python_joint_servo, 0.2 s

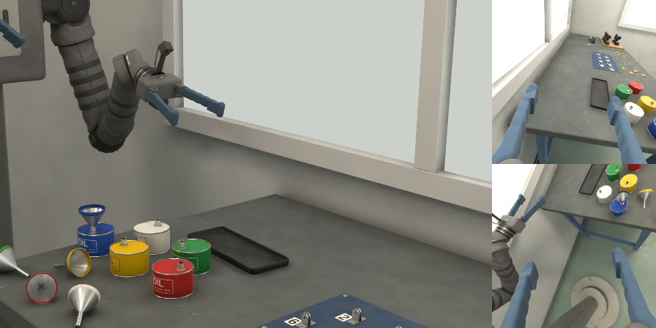R joints 70 48 -40 138 -126 106 22, 415 -91 344, 34 54 -77, 52 -79 -32, 124. L joints 3 14 -4 135 18 -76 -142, 574 278 207, 96 7 -28, 7 -100 -1, 116. Camera 1978 -739 549, -75 62 -26, 63 77 1
right.servo_j([1.215, 0.836, -0.705, 2.400, -2.200, 1.852, 0.389])
right.gripper.move(0.124)
left.servo_j([0.050, 0.250, -0.068, 2.353, 0.315, -1.329, -2.477])
left.gripper.move(0.116)

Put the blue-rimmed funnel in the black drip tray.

left.servo_j([0.180, 0.165, -0.152, 2.304, 0.402, -1.565, -2.476])
left.gripper.move(0.111)
